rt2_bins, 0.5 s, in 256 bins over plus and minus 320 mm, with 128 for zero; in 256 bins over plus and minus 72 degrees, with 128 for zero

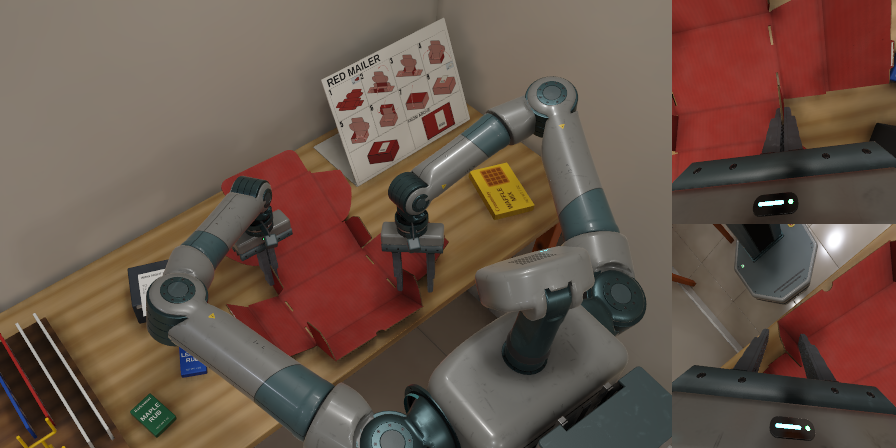R 426 -121 83, -21 1 -98, 68 72 -14, 56. L 645 123 49, -15 -3 -99, 0 100 -3, 2. Base. Camera -232 549 1413, 52 -36 -77, -57 -82 0

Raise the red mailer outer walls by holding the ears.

0 139 131 131 127 112 92 144 128 129 128 128 128 129 255 128 128 128
